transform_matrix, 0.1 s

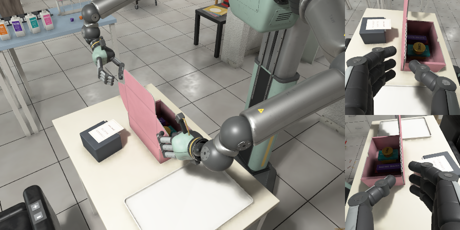R 642 -51 209, -21 84 -50, 97 25 0, 21, tips 0 -20 145, 23 19 146, 0 19 146, -23 19 146. L 546 341 208, 20 -84 -51, -97 -23 0, 21, tips 0 20 145, 23 -19 147, 0 -19 147, -23 -18 147. Base. Camera 735 883 805, -26 -71 -66, -94 34 0
right matrix: -0.122 0.969 -0.215 0.642 0.487 0.247 0.838 -0.051 0.865 -0.003 -0.502 0.209; gripper: 0.021; thumb: 0.000 -0.020 0.145; index: 0.023 0.019 0.146; middle: 0.000 0.019 0.146; ring: -0.023 0.019 0.146
left matrix: 0.115 -0.973 0.201 0.546 -0.493 -0.231 -0.839 0.341 0.862 -0.003 -0.506 0.208; gripper: 0.021; thumb: 0.000 0.020 0.145; index: 0.023 -0.019 0.147; middle: 0.000 -0.019 0.147; ring: -0.023 -0.018 0.147
base: 0.000 0.000 0.000

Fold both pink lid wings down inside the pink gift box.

right matrix: -0.122 0.969 -0.215 0.638 0.487 0.247 0.838 -0.033 0.865 -0.003 -0.502 0.199; gripper: 0.018; thumb: 0.000 -0.017 0.144; index: 0.023 0.018 0.146; middle: 0.000 0.018 0.146; ring: -0.023 0.018 0.146
left matrix: 0.118 -0.972 0.204 0.551 -0.492 -0.235 -0.838 0.324 0.862 -0.001 -0.506 0.198; gripper: 0.016; thumb: 0.000 0.017 0.144; index: 0.023 -0.016 0.146; middle: 0.000 -0.017 0.146; ring: -0.023 -0.017 0.146
